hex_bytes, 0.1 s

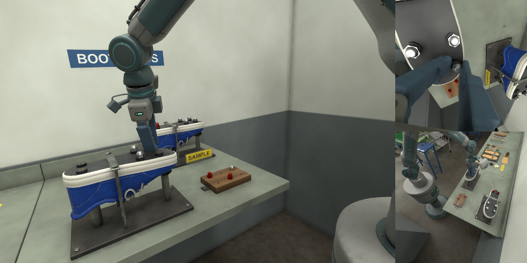R -142 164 553, -1 95 33, -4 -33 94, 21. Camera 353, -2 25 97, 100 7 0

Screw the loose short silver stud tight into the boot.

8098157DD7FE8666D7C46
